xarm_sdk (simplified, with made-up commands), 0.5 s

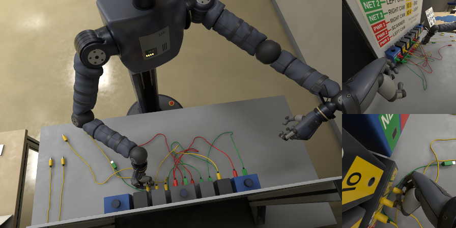R 530 -276 41, 61 34 -71, -23 -79 -57, 3, tips 17 33 106, 18 59 108, 6 45 63, -10 43 56, -22 42 51. L 620 291 297, -41 -25 -88, -52 86 0, 16, tips 17 -25 106, 17 -69 107, 7 -44 74, -10 -40 66, -22 -40 59. Base. Camera 666 -243 1108, -35 21 -91, 49 87 1
right.set_servo_cartesian([529.8, -275.8, 40.5, -141.4, -23.9, -34.2])
right.set_gripper_position(30)
right.move_thumb(17.3, 33.4, 106.0)
right.move_index(18.1, 58.8, 108.4)
right.move_middle(6.4, 44.7, 62.8)
right.move_ring(-10.1, 43.5, 55.7)
right.move_little(-22.1, 41.8, 50.6)
left.set_servo_cartesian([620.4, 291.0, 296.6, -180.0, -28.3, -148.9])
left.set_gripper_position(140)
left.move_thumb(17.4, -25.3, 106.4)
left.move_index(17.2, -68.6, 107.4)
left.move_middle(6.5, -43.6, 74.1)
left.move_ring(-9.8, -39.9, 66.5)
left.move_little(-21.7, -39.6, 59.0)
base.move(0.0, 0.0, 0.0)

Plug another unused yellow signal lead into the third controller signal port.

right.set_servo_cartesian([538.3, -278.7, 40.6, -141.4, -23.9, -34.2])
right.set_gripper_position(0)
right.move_thumb(18.1, 39.5, 103.4)
right.move_index(19.5, 50.8, 104.6)
right.move_middle(6.4, 44.7, 62.7)
right.move_ring(-10.2, 43.7, 55.6)
right.move_little(-21.7, 41.9, 50.9)
left.set_servo_cartesian([620.2, 290.9, 296.7, -180.0, -28.3, -148.9])
left.set_gripper_position(141)
left.move_thumb(17.4, -24.8, 106.3)
left.move_index(17.2, -68.5, 107.4)
left.move_middle(6.5, -43.7, 74.2)
left.move_ring(-9.8, -39.9, 66.3)
left.move_little(-21.3, -39.6, 58.4)
